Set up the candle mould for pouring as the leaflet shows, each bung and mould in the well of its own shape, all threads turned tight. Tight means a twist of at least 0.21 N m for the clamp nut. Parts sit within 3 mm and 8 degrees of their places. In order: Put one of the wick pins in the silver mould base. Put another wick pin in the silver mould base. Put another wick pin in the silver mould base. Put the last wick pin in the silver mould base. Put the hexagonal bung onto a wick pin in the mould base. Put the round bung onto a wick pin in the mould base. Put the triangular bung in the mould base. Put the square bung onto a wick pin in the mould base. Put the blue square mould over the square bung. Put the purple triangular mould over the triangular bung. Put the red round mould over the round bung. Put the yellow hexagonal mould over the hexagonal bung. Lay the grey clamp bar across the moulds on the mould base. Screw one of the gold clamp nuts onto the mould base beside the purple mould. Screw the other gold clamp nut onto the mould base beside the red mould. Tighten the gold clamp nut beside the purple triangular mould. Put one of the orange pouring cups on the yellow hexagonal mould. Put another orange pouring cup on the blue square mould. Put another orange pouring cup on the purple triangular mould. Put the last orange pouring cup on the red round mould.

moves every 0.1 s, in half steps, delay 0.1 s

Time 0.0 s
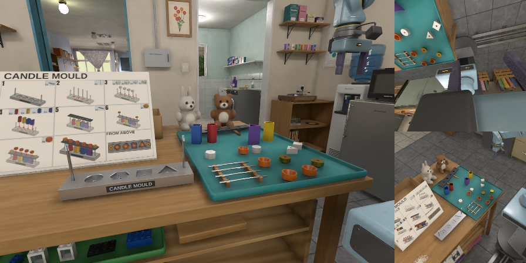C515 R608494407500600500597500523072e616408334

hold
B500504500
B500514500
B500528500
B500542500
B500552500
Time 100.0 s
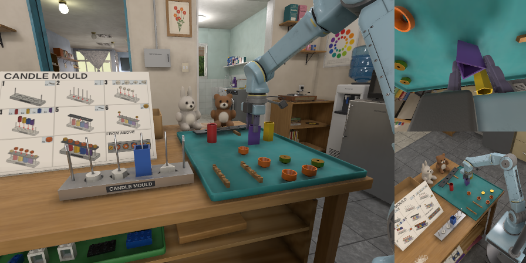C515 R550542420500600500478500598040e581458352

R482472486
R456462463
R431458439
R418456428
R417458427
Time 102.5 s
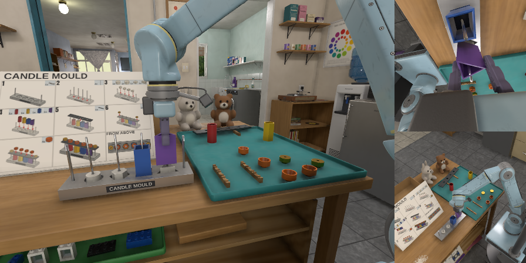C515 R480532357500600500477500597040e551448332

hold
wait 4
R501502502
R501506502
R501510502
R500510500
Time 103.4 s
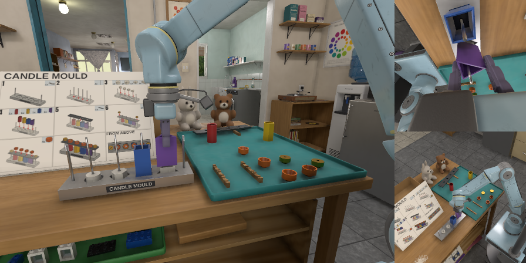C515 R480533357499600500477500597040e551448332

R500508500
R500510500
R500510500
R500510500
R500510500
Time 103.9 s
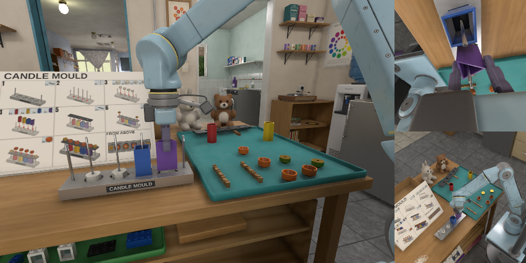C515 R480536357499600500477500597040e550449333

R500510500
R500510500
R500510500
R500508500
hold
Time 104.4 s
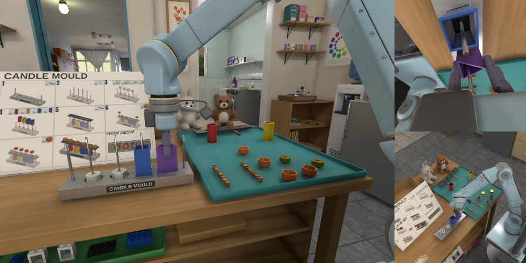C515 R480539357500600500477500597040e549450335

hold
R500500500
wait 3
R500500500500500500510
R500500500500500500508
hold
hold
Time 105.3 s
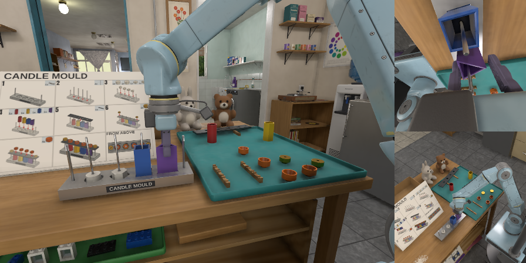C515 R480539357500600500477500597050e549450335

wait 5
R499500498
hold
hold
hold
R500486497
R502468496
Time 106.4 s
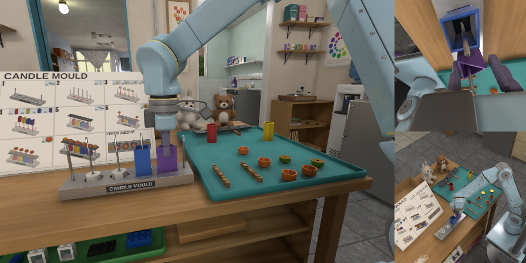C515 R480539357499600500477500597048e549450334

R502442496
R504428505500502500496
R513428528500512500500
R524440554500522500500
R533468577499528498500
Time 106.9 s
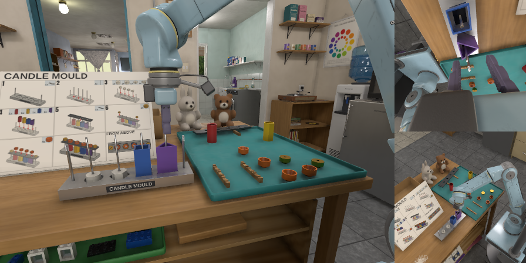C515 R482524359499600500480500598044e553446328

R538494591499532498500
R543512600500534500500
R545520600500534500500
R544524602500534500500
R543524600500534500500
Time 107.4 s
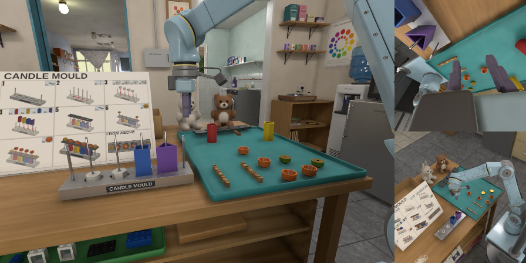C515 R492522383500600500510500599044e555449336

R541520594502532499500
R541522591502530499500
R539522588500526500500
R536520580500524500500
R531520574502520499500
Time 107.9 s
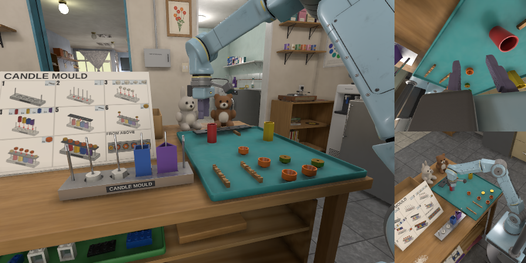C515 R503528409500600500539500592044e556457350

R528518563500518500500
R521514546500514500500
R513508528
R505504514502504499500
R504502505500502500500
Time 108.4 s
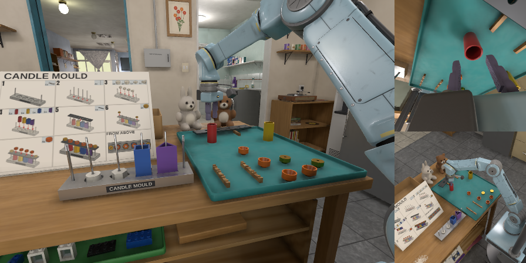C515 R509532424500600500551500586044e556464359

R500500500e508502504
hold
hold
hold
hold
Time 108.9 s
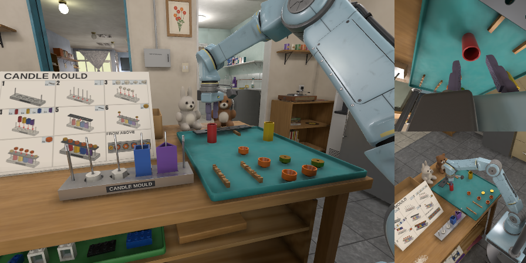C515 R509532425500600500552500585044e556465360

R498512501
R500526503
R501536502
R501536502
R502530503
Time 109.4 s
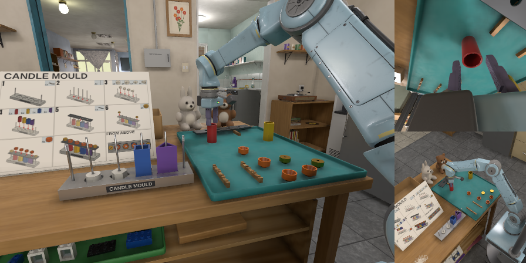C515 R509538425500600500552500585044e556466361

R502526503
hold
hold
hold
R500500500501500502488
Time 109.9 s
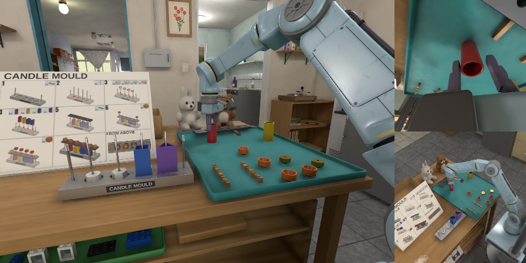C515 R510542425500600500552500585044e556467363

hold
R500500500500500500500
R500500500499500498494
hold
hold
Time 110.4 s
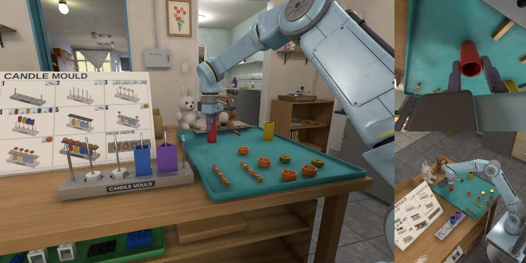C515 R510542425500600500552500585035e556467363

R494486495500504500500
R485472486500510500500
R460464462502528499500
R435464438500546500500
R419460425500554500500
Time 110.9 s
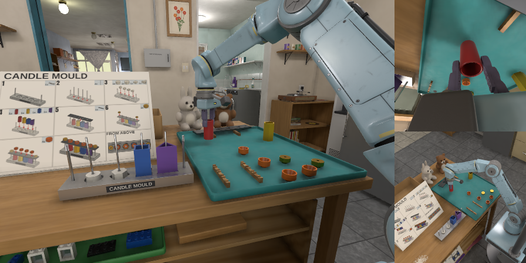C515 R504536420500600500564500576035e554465360

R421462424500556500500
R421464424500558500500
R422462426500558500500
R419462425500558500500
R419462423500560500500
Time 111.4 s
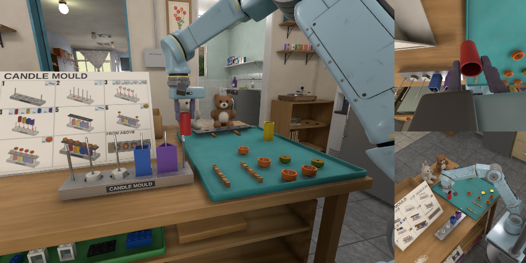C515 R482526399500600501595500532035e543458346

R422462426500560500500
R421462424500560500500
R421462424498562501500
R422460426498562501500
R423462427499560498500e452512475
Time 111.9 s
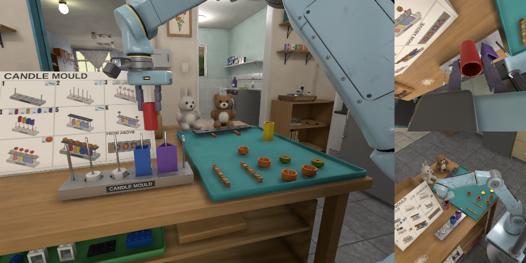C515 R461515377500600501597500475035e531456335

R423468427500558500500
R425476431500554500500
R432488436500544500500
R444512449500532500500
R458532459500522500500
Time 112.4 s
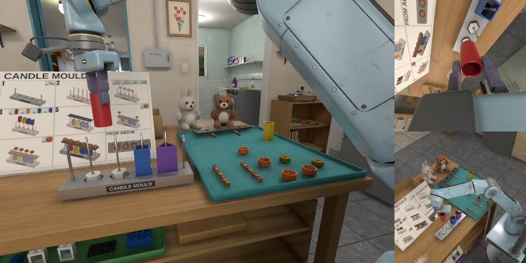C515 R441509358501600500574500433035e517460327

R478554479500512500500
R491572491
R499580498
R500574500
R500554500
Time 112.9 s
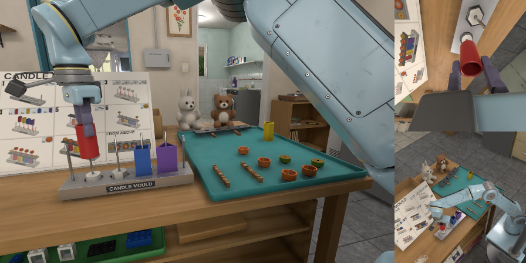C515 R437526354501600501569500427035e513463326

R500532500
R500514500
R500506500
hold
hold
hold
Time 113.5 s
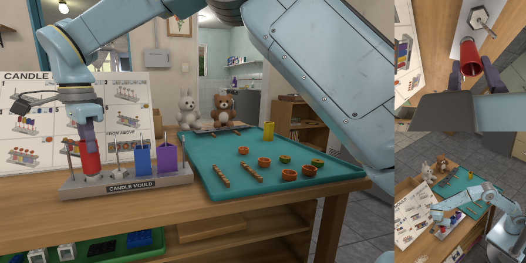C515 R437533354501600501569500428035e512464327

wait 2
R500502500
R503506500498500501500
R503508500
R503508500
R502510499
R500510500
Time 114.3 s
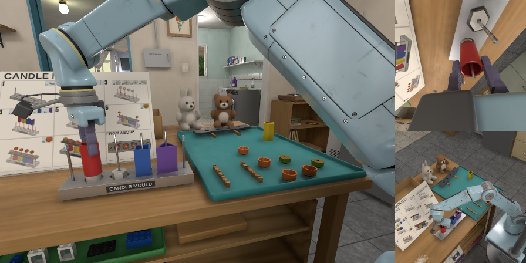C515 R437534354500600500569500428035e512464327

R500510500
R500510500
R500510500
R500512500
R500510500
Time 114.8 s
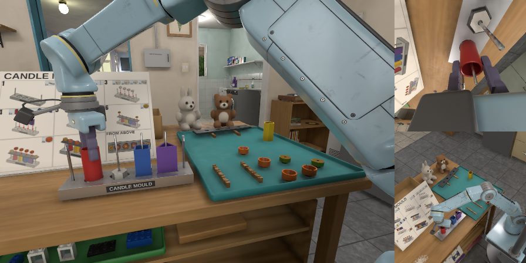C515 R437537354500600500569500428035e512465328

R500510500
R500508500
hold
hold
R500502500500500500510
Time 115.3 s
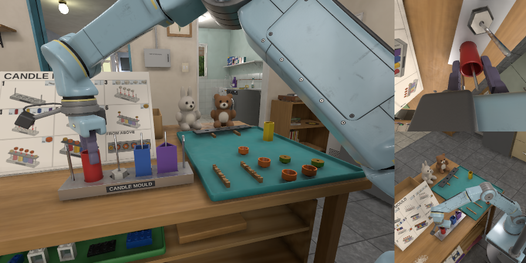C515 R437539354500600500569500428035e511465328

R500502500500500500508
hold
hold
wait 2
R500482503
R498462504
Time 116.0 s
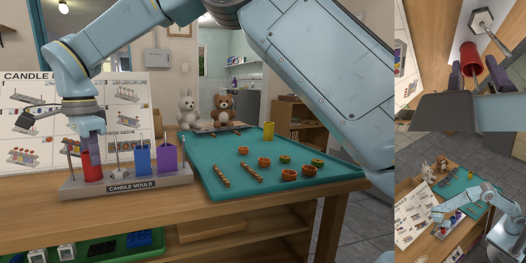C515 R437539354500600500569500428043e511465328

R502442506
R513432511500502500500
R540440525500506500500
R565456542500508500500e553468509
R584474555500510500500e563466512
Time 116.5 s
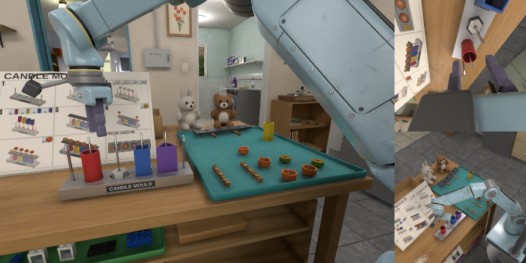C515 R443523359500600500567500426043e516461327

R595482560500510500500e566466506
R598486560500512500500e562470504
R603488564500512500500
R599494562500512500500
R600500563500514500500
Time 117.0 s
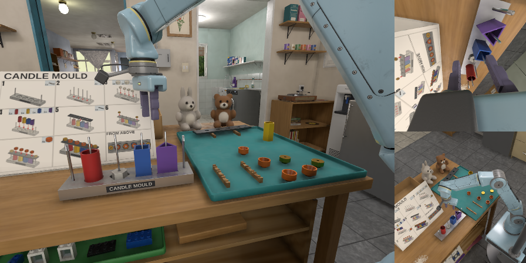C515 R469519376499600500559500419043e533453329

R598506565500514500500
R600510563499512498500
R603514564499512498500
R603516564500514500500
R597514563502514499500
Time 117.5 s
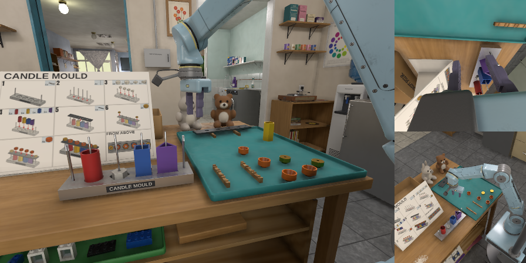C515 R496522394500600499548500412043e545449332

R597514563502512499500
R597514563500512500500
R598514560500512500500
R592514559500512500500
R590514556500512500500
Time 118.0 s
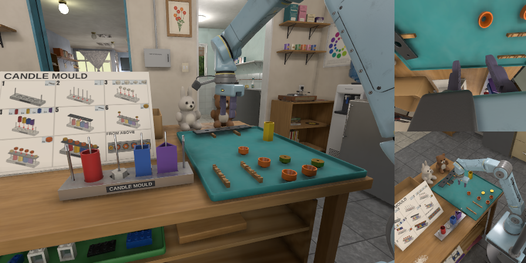C515 R523525411500600500538500407043e552450338

R585512552500510500500
R578512550500508500500
R574512548500508500500
R574512548502508499500e530520535
R574510548502506499500
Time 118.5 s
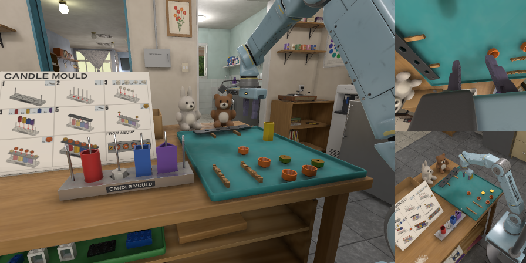C515 R545529425500600500530500404043e559455347

R576510547500506500500
R573512546500508500500
R568510542500508500500
R547508530
R531504519502502499500
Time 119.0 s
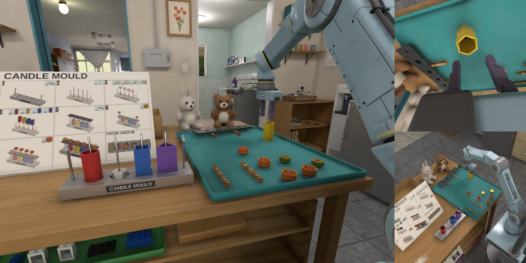C515 R564532438500600500523500403043e566461357

R513500508
R504500502
hold
hold
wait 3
R499514498
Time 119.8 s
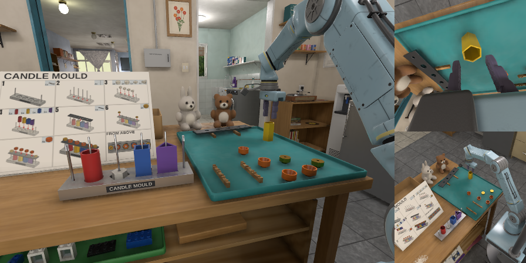C515 R566532439500600500523500403043e568463359

R500528497
R502536496
R502536496
R499532496
R500524497
